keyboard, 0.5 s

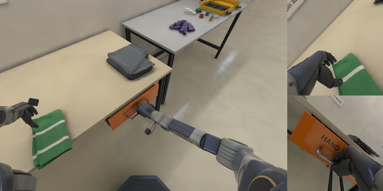R -25 748 440, -34 87 36, -61 -50 62, 0, tips 16 41 123, 22 52 124, 4 51 124, -12 54 121, -28 57 110. L -488 534 280, 0 100 0, 55 0 -84, 59, tips 15 -10 124, 21 -83 126, 4 -83 125, -13 -84 122, -28 -86 109. Base. Head 0 52. Camera 1437, 0 79 61, 100 0 0

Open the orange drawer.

R> d29 s31 L> x1
